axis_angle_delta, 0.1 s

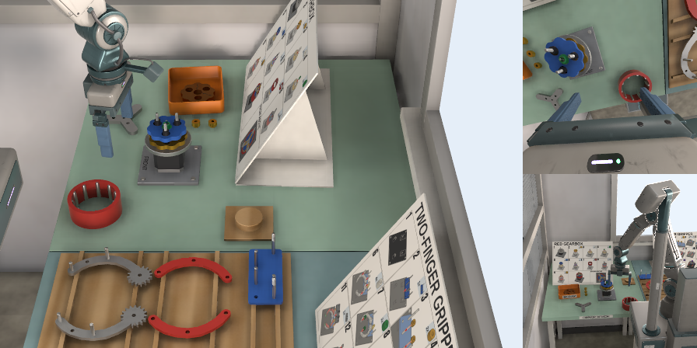R 348 257 137, 1 1 -100, -17 -99 -1, 110. Base. Camera 631 -1023 1104, -1 77 -64, 100 1 0

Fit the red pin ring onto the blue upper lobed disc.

position: -2.7 -3.6 -2.6; rotation: -0.05 0.02 1.00 5.5
base: 0.0 0.0 0.0
